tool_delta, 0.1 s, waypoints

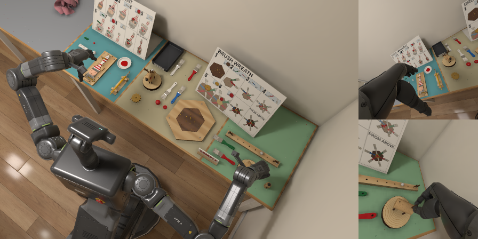R 356 1305 270, 5 100 4, 90 -6 43, 0, tips 15 39 125, 16 55 126, 6 44 68, -10 42 60, -21 40 55. L -409 1048 667, 0 100 0, -37 0 -93, 96, tips 15 12 123, 21 -106 124, 4 -106 125, -13 -107 122, -28 -104 102. Base. Camera 1419, 0 93 38, 100 0 0

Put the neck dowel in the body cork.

R500500502500501500500t500508498i501493498m500500502r500500500l500500500 L500500500500500500500 B500500499
